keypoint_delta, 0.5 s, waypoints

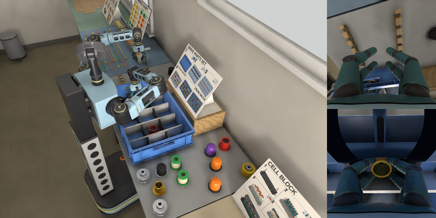R -211 1186 1357, 0 100 0, 92 0 38, 22, tips 19 -19 130, 19 19 130, -19 19 130, -19 -19 130. L -199 1052 1640, 0 100 0, 99 0 16, 19, tips 19 17 131, 19 -18 131, -19 -17 131, -19 18 131. Base. Camera 1241, -1 69 72, 100 1 0

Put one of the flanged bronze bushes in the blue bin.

R501498500484499494514499506t500491501i500509501m500509501r500491500 L501500500499500499499500499 B500500500
